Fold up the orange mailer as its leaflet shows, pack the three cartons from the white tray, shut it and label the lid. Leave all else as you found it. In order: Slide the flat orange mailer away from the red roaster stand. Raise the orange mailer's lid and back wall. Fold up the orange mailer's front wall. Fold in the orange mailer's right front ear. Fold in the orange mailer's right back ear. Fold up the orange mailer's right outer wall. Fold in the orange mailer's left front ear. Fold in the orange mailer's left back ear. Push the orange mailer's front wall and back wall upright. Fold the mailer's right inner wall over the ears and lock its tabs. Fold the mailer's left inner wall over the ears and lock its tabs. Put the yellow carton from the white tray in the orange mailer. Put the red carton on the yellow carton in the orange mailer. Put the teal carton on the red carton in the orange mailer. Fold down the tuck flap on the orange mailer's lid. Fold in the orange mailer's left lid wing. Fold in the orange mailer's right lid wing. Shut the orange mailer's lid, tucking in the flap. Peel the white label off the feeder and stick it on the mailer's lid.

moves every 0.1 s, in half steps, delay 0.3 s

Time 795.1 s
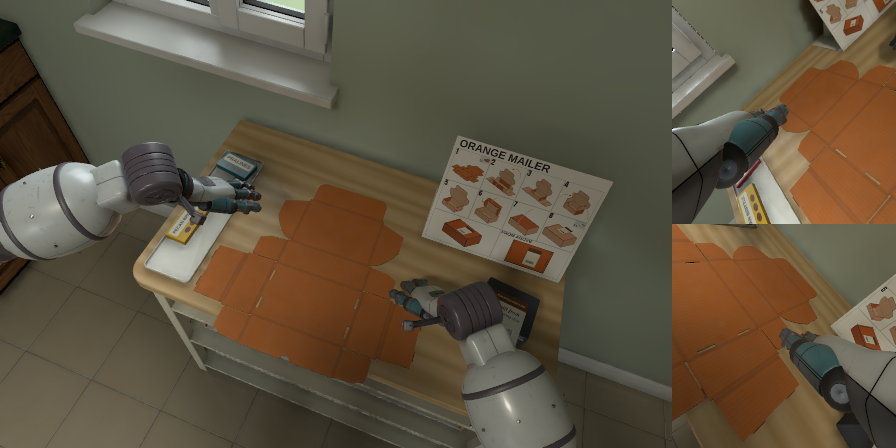C555 R563735342502596473494527596035t572628592i537677619m507689626e603696226 L449709385488598485445481419035t572372592i537323620m506310625e336676332

R499516498 L478588491495508504500
R499516498 L487564494496506501500
R502514499 L495544498
R500514500 L497536497500500500500
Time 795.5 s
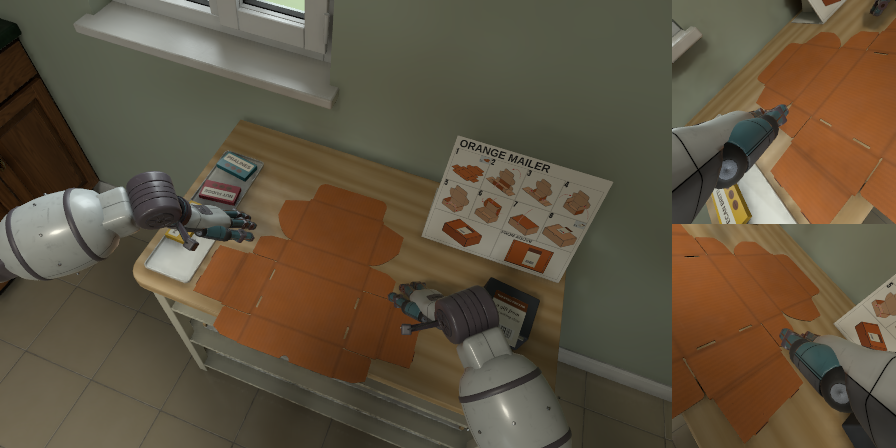C555 R563739342502596474494526596035t572628592i537677619m507689626e603697225 L443731383484597481439475425036t572372592i537323619m506310625e332681325

R500516500 L501532496
R499516498 L501530497
R499512498 L499524498
hold
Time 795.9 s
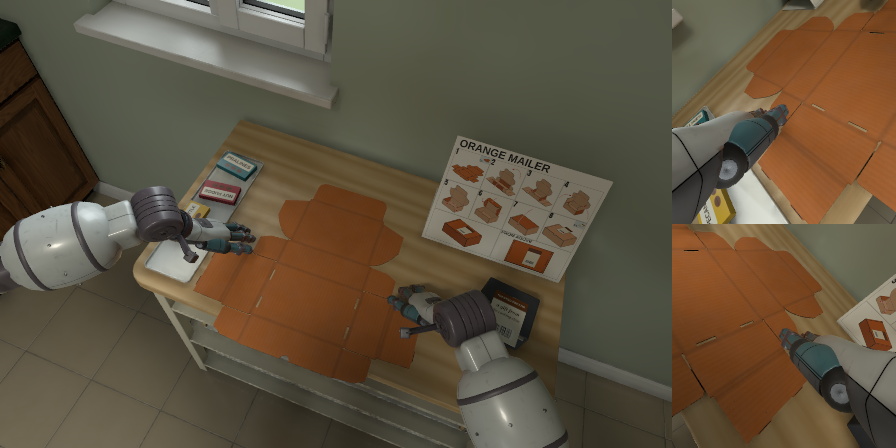C555 R563742342502596474494526596035t572628592i537677619m507689626e602698224 L442740382483597480437474426036t572372592i537323619m506310625e331684323

hold
hold
hold
R500508500 L501508502m500501501
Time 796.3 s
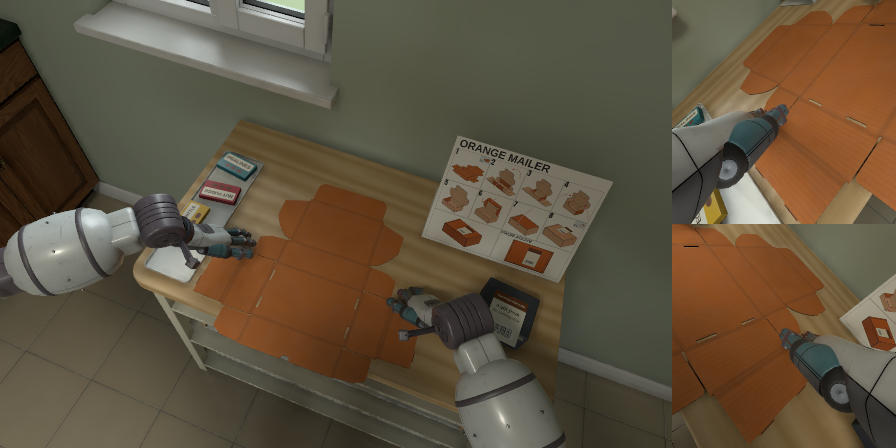C555 R563744341502596474494526596035t572628592i537677619m507689626e602699224 L442744381484597480437474426036t572372592i537323619m506310625e331686322

R500514500 L501516502
R500512500
Lm500501502
Lm500502503
Rm500499502
